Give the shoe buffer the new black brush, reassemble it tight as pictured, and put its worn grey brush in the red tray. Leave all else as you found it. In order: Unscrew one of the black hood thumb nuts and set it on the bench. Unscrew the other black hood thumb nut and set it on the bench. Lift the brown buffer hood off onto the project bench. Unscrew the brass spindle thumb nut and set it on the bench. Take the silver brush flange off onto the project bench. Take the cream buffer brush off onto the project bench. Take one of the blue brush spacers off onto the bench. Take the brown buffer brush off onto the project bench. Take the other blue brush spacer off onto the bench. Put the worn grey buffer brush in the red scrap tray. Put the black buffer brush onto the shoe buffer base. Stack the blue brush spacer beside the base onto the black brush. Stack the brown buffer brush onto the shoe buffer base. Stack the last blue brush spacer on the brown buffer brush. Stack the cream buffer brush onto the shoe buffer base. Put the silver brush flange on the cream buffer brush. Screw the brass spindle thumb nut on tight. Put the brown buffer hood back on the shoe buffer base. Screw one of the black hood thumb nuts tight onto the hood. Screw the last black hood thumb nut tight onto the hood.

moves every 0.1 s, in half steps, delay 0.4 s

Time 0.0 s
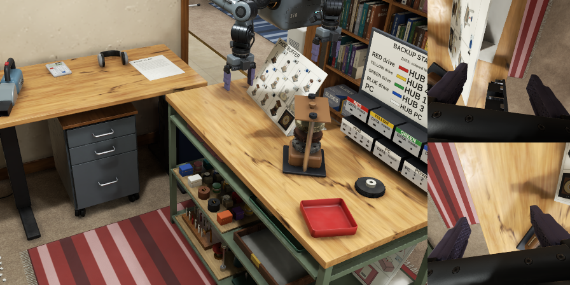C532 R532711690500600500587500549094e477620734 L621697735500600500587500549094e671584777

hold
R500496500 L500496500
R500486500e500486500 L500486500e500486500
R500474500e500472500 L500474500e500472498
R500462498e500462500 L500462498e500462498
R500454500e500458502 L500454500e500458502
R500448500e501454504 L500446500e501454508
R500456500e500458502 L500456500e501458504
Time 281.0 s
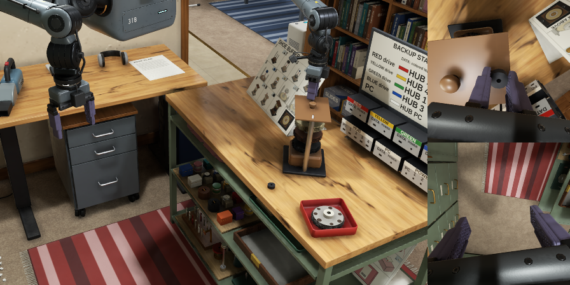C532 R415673539500600500566500575094e349583562 L600707667500600500550500587026e567614727

L500500500500618500500
L500500500500618500500
L500500500500618500500
L502500500500618500500e499478494
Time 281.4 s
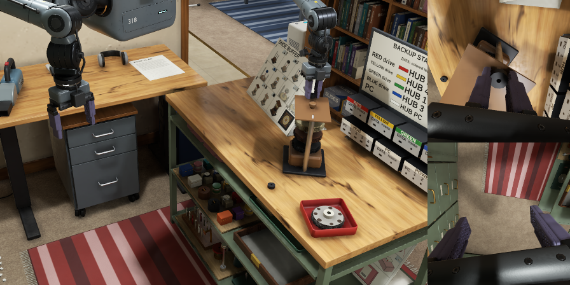C532 R415673539500600500566500575094e349584562 L599707667500600500599500516026e567611726

L502500500500618500500
L502500500500616500500
L502500500500616500500e501494496
L502500500500618500500
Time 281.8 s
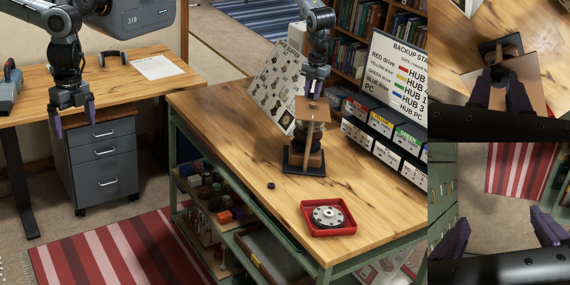C532 R415673539500600500566500575094e349583562 L599707667500600500574500432026e567607725

L502500500500618500500e500502502
L502500500500618498500
L502500500498618498500e499502504
L502500500500618500500
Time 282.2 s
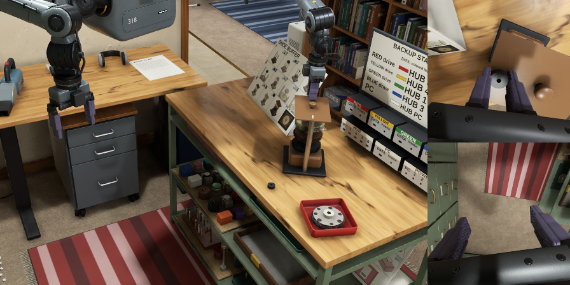C532 R415673539500600500566500575094e349583562 L599707667499600500493500400026e567604724

L502500500500616500500e500500502
L500500500500616500500
L500500500500618500500e500502502
L500500500500618500500
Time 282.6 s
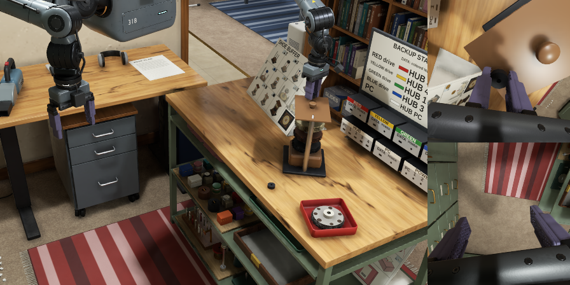C532 R415673539500600500566500575094e349584562 L600707667500600500418500443026e567604724

L500500500500614500511
L500500500500592500500
L502500500500568500500
L502500500500536500500
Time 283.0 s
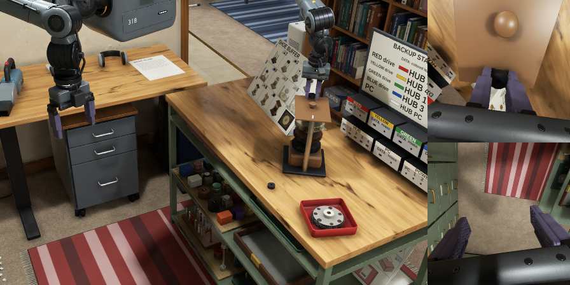C532 R415673539500600500566500575094e349584562 L599707667500600500404500529025e567604724

L502500500500510500500
hold
hold
hold
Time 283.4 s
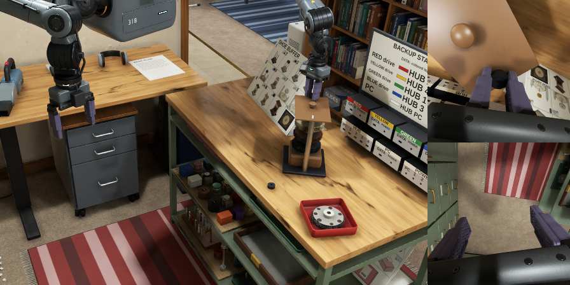C532 R415673539500600500566500575094e349584562 L599707667500600500439500579028e567601723

hold
L498500500500450500500
L498500500500400500500
L500500502500384500500
L500500500500384500500
L502500500500382500500e501514504
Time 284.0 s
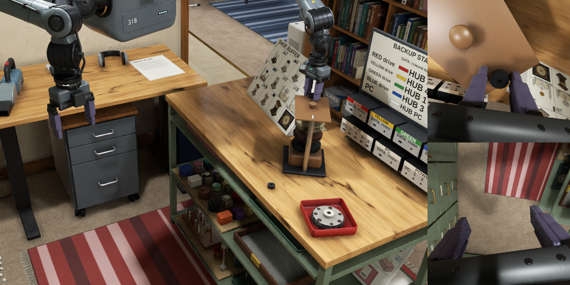C532 R415673539500600500566500575094e349584562 L600707667500600500440500580036e567601722

L500500500500382500500
L500500500500384500500
L500502500500382500500
L502500500500382500500
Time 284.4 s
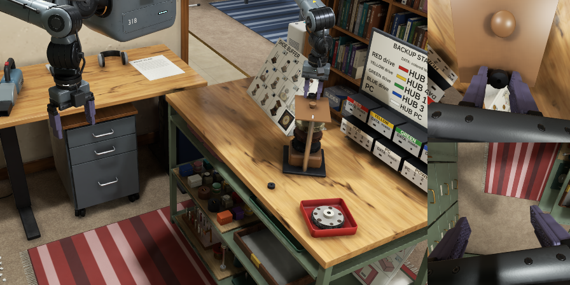C532 R415673539500600500566500575094e349584562 L599707667500600500401500511036e567606725

Re502500500 L500500500500384500500e500510502
L500500500502382500500
L500498498500382500500
L498500500500384500500
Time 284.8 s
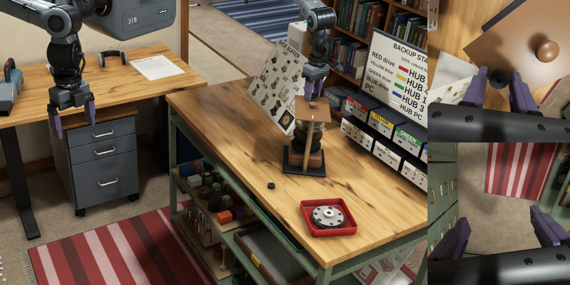C532 R415673539500600500566500575094e349583562 L600707667500600500430500429036e567609726

L500500502500384500500e502498500
L500500498500382500500
L502498498500382500500e500498498
L500502502500382502500e500494498
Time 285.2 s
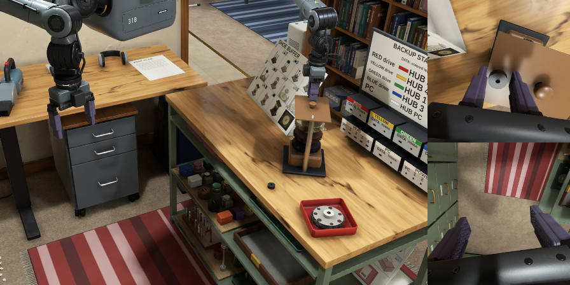C532 R415673539500600500566500575094e349583562 L600707666500600500512500401036e567612727

L500500500500382500500
L500500500500382500500e502500500
L500500500500382500500
L500500498500384500500e502500498
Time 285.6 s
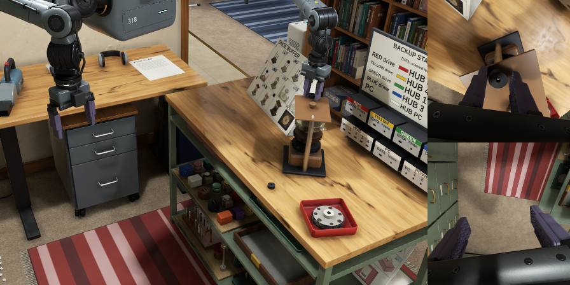C532 R415673539500600500566500575094e349583562 L600707667500600500585500447036e567613727

L498502500500384500500e500498500
L500498500500382500500
L500500502500386500464
L500502500500408500500e500504500
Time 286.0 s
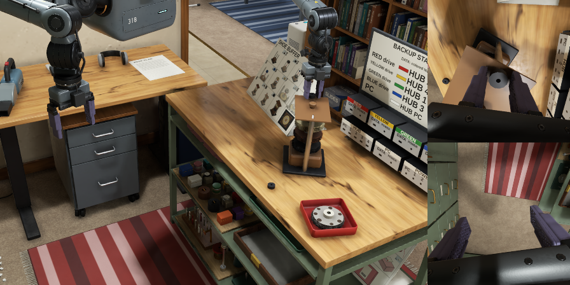C532 R415673539500600500566500575094e349583562 L600707667500600500594500533036e567613727

L500500500500434500500
L502498500500464500500
hold
hold
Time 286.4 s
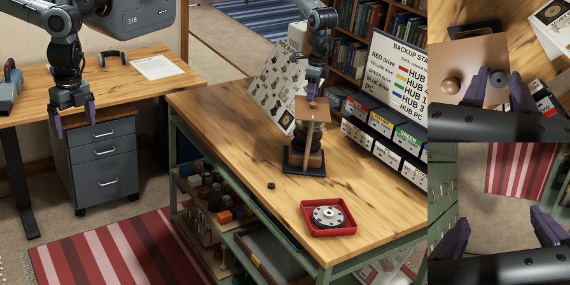C532 R415673539500600500566500575094e349583562 L600707667500600500534500594036e567614727

hold
hold
hold
L500500500500550500500
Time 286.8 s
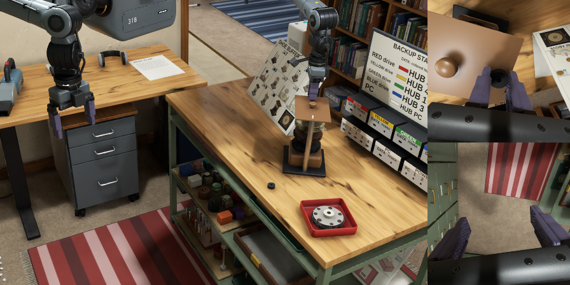C532 R415673539500600500566500575094e349583562 L600707667500600500503500600026e567614727

L500500500500600500500
L498500500500616500500
L498500500500616500500e500484498
L500500500500616500500
L500500500500618500500
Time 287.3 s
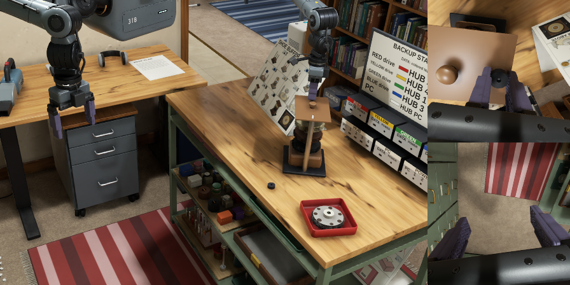C532 R415673539500600500566500575094e349583562 L600707667500600500529500596026e567614727

L500500500500618500500e501480496
L500500500500618500500
L500500502500618500500
L500500502500618500500
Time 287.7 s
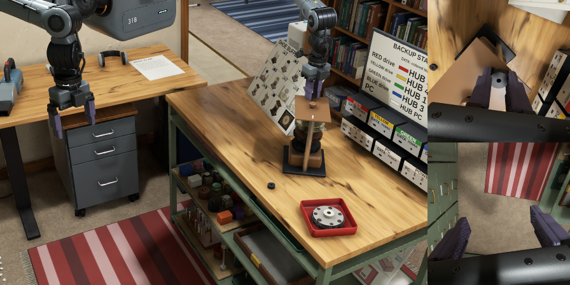C532 R415673539500600500566500575094e349583562 L600707667500600500593500538025e567611727

L502500502500616500500e499480494
L502500500500616500500
L502500500500618500500
L502500500500618500500e501496494
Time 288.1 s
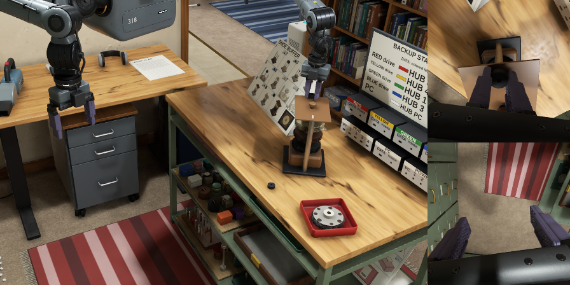C532 R415673539500600500566500575094e349583562 L599707667500600500587500450025e567608726

L502500500500618500500
L502500500500618500500e500498500
L502500500500618500500
L502500500500616500500e500500502
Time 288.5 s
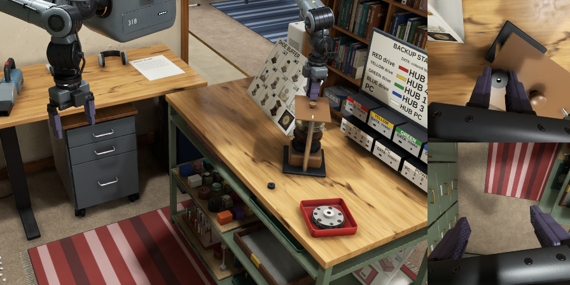C532 R415673539500600500566500575094e349584563 L599707667500600500515500401025e567604724

L502500500500618500500
L502500498500618500500e500502502
L502500498500618500500
L502500498500618500500e501502504
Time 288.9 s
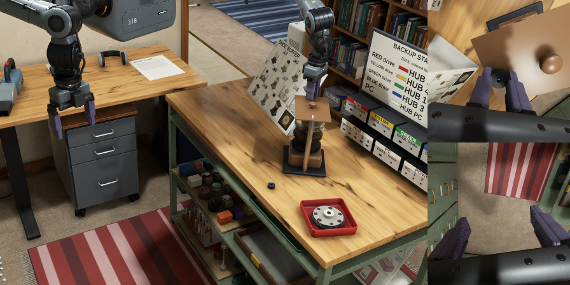C532 R415673539500600500566500575094e349584562 L599707667500600500432500426025e567604724

L502500498498618500500
L500500498498612500511
L500500498498592500500
L500500498498566500500
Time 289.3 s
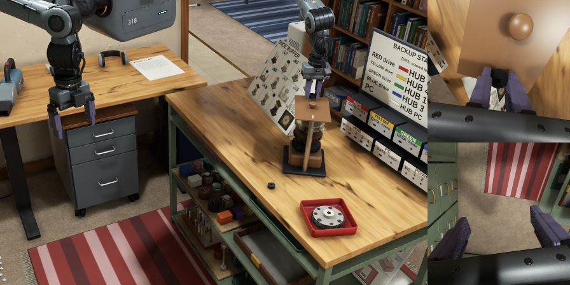C532 R415673539500600500566500575094e349584562 L599707667500600500400500507025e567604723

L500500498500536500500
L500500500500512500500
hold
hold
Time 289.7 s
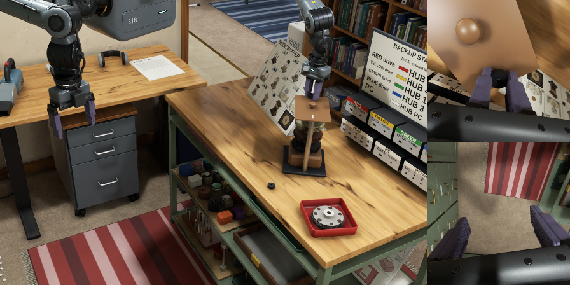C532 R415673539500600500566500575094e349584562 L600707667500600500433500574028e567602723

hold
hold
L500500500500450500500
L500500500500400500500
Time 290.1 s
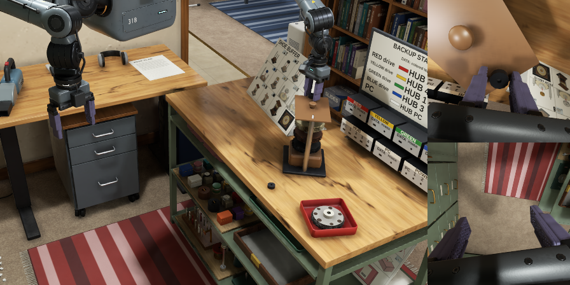C532 R415673539500600500566500575094e349584562 L600707667500600500441500580036e567601722

L500502502500384500500
L500500502500382500500e501512504
L500500500500382500500
L500500500500384500500
L498502502500384500500
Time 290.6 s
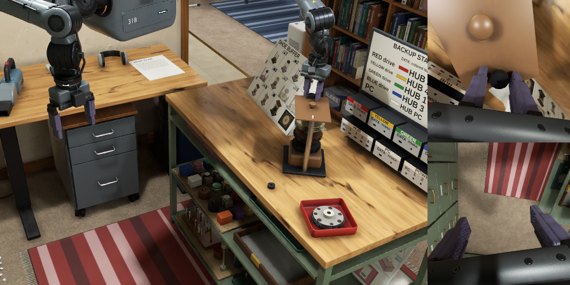C532 R415673539500600500566500575094e349584562 L600707667500600500410500543036e567604724

L500500500500382500500
L500500498500382500500
L500500500500382500500
L500500500500384500500e499510504
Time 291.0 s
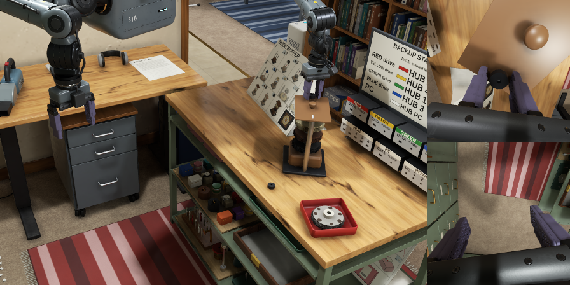C532 R415673539500600500566500575094e349583562 L599707667500600500410500457036e567607725

L500500500500384500500
L500500500500382500500
L500500500500382502500e500496498
L500500500500384502500
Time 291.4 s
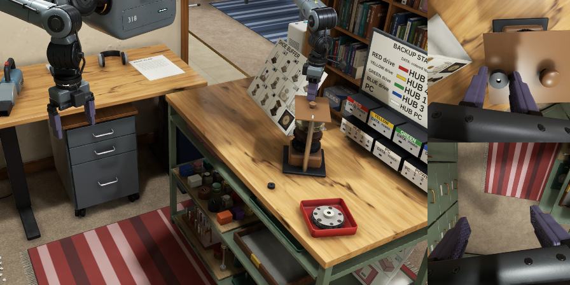C532 R415673539500600500566500575094e349583562 L600707667500600500478500402036e567611727

L502498498500382500500e502500498
L500502500500382500500e500498500
L500500500500382500500
L500500500500384500500e502502500
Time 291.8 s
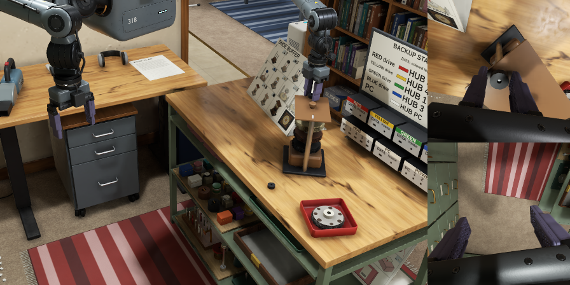C532 R415673539500600500566500575094e349583562 L599707667500600500562500422036e567613727

L500500500500384500500
L500498500500382500500e502502500
L500502502500382502500e501492496
L500500500500382502500
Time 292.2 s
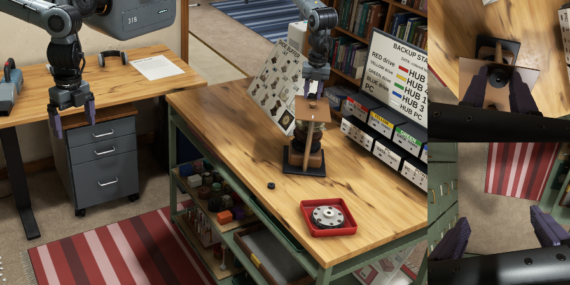C532 R415673539500600500566500575094e349583562 L600707667500600500600500500036e567613727

L500500498500386500464
L498502500500408500500
L500500500500434500500
L502498500500464500500e502498498
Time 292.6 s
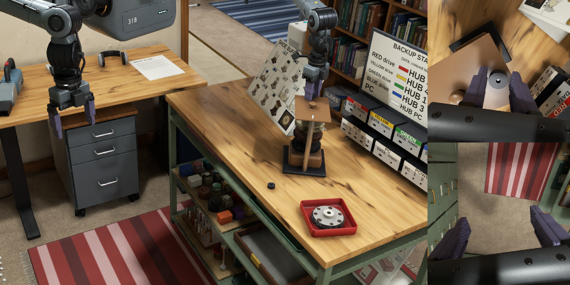C532 R415673539500600500566500575094e349584562 L600707667500600500562500578036e567613727

hold
hold
hold
hold
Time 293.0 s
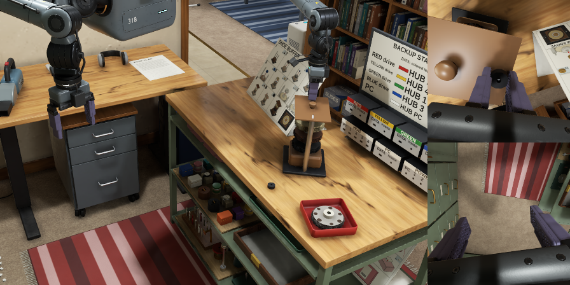C532 R415673539500600500566500575094e349583562 L600707667500600500505500600026e567615727

hold
L500500500500550500500
L500500500500600500500
L500500500500616500500e501482496
L500500500500618500500
L500500500500618500500
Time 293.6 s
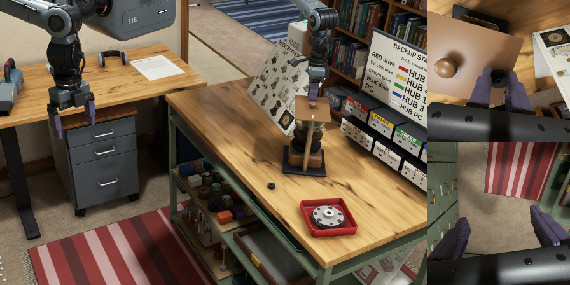C532 R415673539500600500566500575094e349583562 L600707667500600500503500600025e567615727

L500500500500616500500
L500500500500618500500e499482494
L500500500500618500500
L500500502500618500500
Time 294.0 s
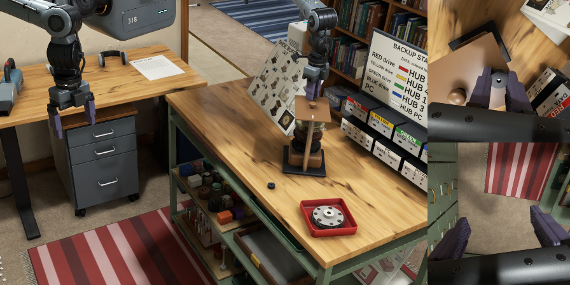C532 R415673539500600500566500575094e349583562 L600707667500600500576500565025e567612726

L500500502500616500500
L502500500500618500500e501478490
L502500500500618500500
L502500500500618500500
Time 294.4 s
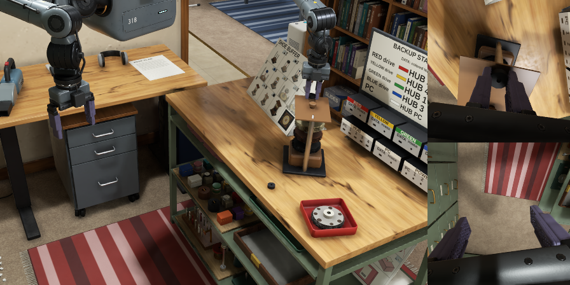C532 R415673539500600500566500575094e349584562 L599707667500600500598500482025e567609726

L502500500500618500500e499498496
L502500500500616500500
L502500500500616500500e500502500
L502500500500618500500
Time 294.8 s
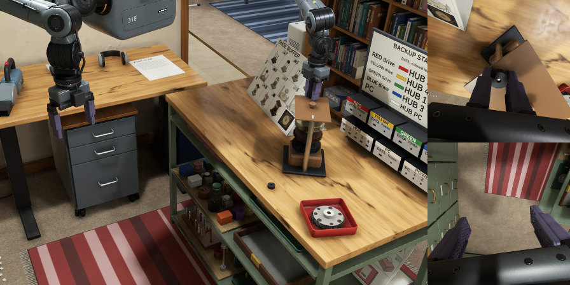C532 R415673539500600500566500575094e349583562 L599707667500600500547500412025e567605724

L502500500498618500500e500502500
L502500498498618500500e500506502
L502500498498618500500
L502500498498618500500e500500498
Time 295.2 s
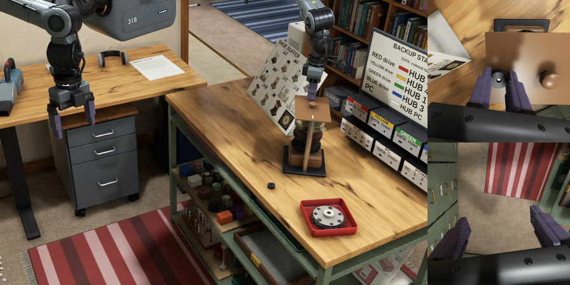C532 R415673539500600500566500575094e349583562 L599707667500600500461500408025e567604724

L502500498498618500500e500504500
L500500498500618500500
L500500498500612500511
L500500498500592500500
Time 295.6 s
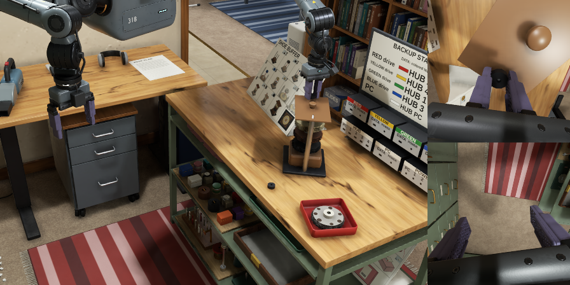C532 R415673539500600500566500575094e349583562 L599707667500600500404500473025e567604724

L500500498500566500500
L500500498500536500500
hold
hold
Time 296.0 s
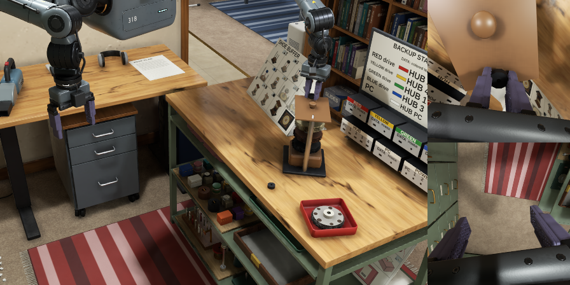C532 R415673539500600500566500575094e349583562 L600708667500600500418500558025e567602723

hold
hold
hold
L500500500500450502500
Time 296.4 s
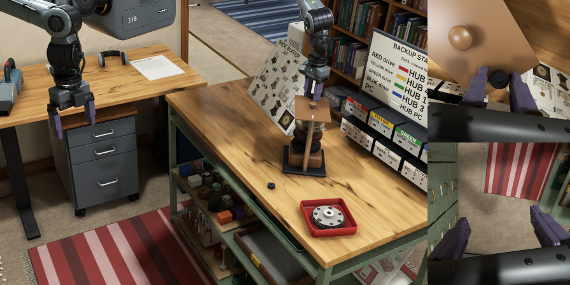C532 R415673539500600500566500575094e349583562 L600708666500600500441500580036e567601722

L500500500500400500500
L500500502500384500500
L500500502500384500500
L500500500500382500500
L500500500500382500500
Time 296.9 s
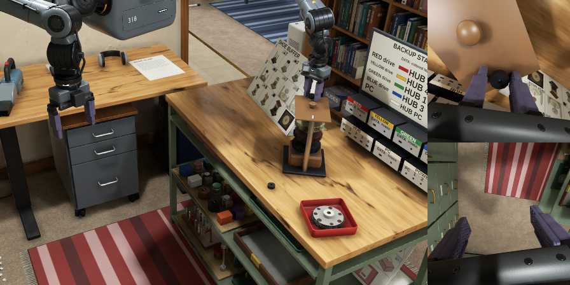C532 R415673539500600500566500575094e349583562 L600707666500600500421500562036e567602722

Re500500502 L500500500500382500500e501512504
L500500500500384500500
L500500498500384500500
L500500500500382500500
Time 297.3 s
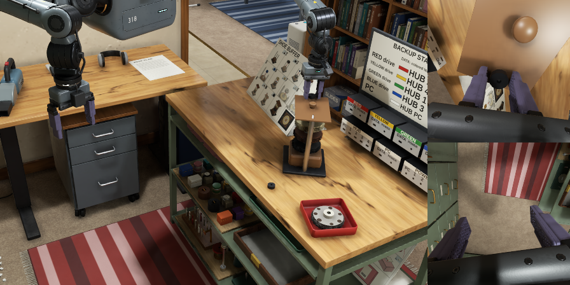C532 R415673539500600500566500575094e349583562 L600707667500600500403500478036e567607725

L500500500500382500500
L500500502500382500500e501508504
L500500500500382500500
L500500500500384500500e502502498
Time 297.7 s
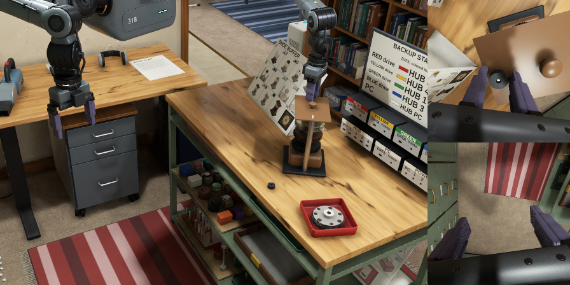C532 R415673539500600500566500575094e349583562 L599707666500600500456500410036e567610726

Re498500500 L500502500500382502500
L502500498500382500500e503502495
L498502502502384502500e501492494
L500496498500384500500
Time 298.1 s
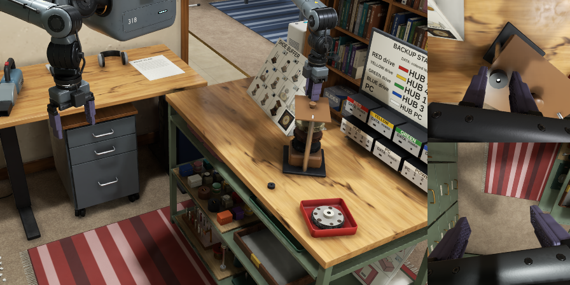C532 R415673539500600500566500575094e349583562 L600707667500600500543499410036e567613727

L500500500500382500500e502498500
L498502502500382500500
L502498498500382500500e502502498
L500502500500382500500e502498498
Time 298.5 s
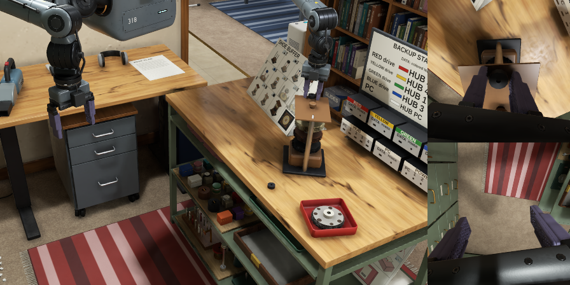C532 R415673539500600500566500575094e349583562 L600707667500600500597500477036e567613727

L500500500500382500500
L500500500500388500464e498504502
L500500500500408500500
L500500500500434500500
